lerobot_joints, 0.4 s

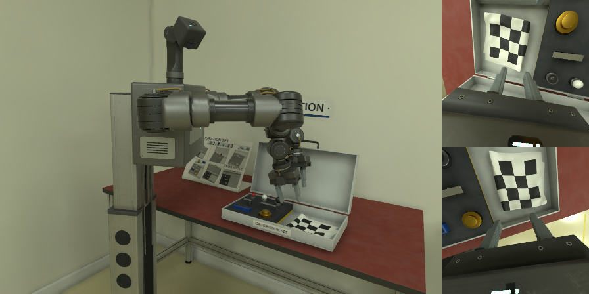R joints 94 -8 -110 94 -71 -15 126, 502 46 146, 30 4 -95, 86 -43 26, 60. L joints 98 33 -114 105 -53 -2 37, 549 179 168, 16 -25 -95, -82 51 -27, 35. Torso joints 800. Base. Camera 370 -1086 553, -13 97 -19, 99 13 3
{"right_j1.pos": 94.0, "right_j2.pos": -7.5, "right_j3.pos": -109.5, "right_j4.pos": 93.6, "right_j5.pos": -71.0, "right_j6.pos": -15.1, "right_j7.pos": 126.4, "right_grip.pos": 55, "left_j1.pos": 98.1, "left_j2.pos": 33.4, "left_j3.pos": -113.6, "left_j4.pos": 104.7, "left_j5.pos": -53.0, "left_j6.pos": -2.2, "left_j7.pos": 37.4, "left_grip.pos": 32, "t1.pos": 800.5, "forward.pos": 0.0, "left.pos": 0.0, "turn_left.pos": 0.0}

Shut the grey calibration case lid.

{"right_j1.pos": 101.4, "right_j2.pos": 9.0, "right_j3.pos": -108.6, "right_j4.pos": 104.0, "right_j5.pos": -70.1, "right_j6.pos": -2.9, "right_j7.pos": 119.7, "right_grip.pos": 55, "left_j1.pos": 113.4, "left_j2.pos": 29.7, "left_j3.pos": -113.0, "left_j4.pos": 106.9, "left_j5.pos": -63.6, "left_j6.pos": 13.2, "left_j7.pos": 16.4, "left_grip.pos": 32, "t1.pos": 800.8, "forward.pos": 0.1, "left.pos": 0.0, "turn_left.pos": 0.0}
